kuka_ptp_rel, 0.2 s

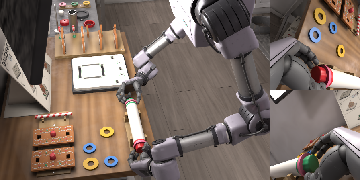R joints -31 23 79 142 -61 -69, 204 -180 915, 14 96 -25, 96 -6 27, 43, tips 15 18 124, 23 76 126, 5 76 125, -11 40 63, -27 38 57. L joints -28 8 106 64 -68 35, 230 104 915, -25 -95 -18, -70 4 71, 42, tips 15 -18 124, 23 -75 125, 5 -75 126, -11 -40 64, -27 -38 58. Torso joints 651. Base. Camera 459 1032 1926, -17 -77 -61, -98 22 0

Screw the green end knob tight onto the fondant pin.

R: PTP_REL {A1 0.05, A2 0.02, A3 0.01, A4 0.00, A5 0.02, A6 0.04}
R: GRIP(43.2)
L: GRIP(42.6)
L: SET_ring({ring_x 0.1, ring_y -0.2, ring_z 1.3})
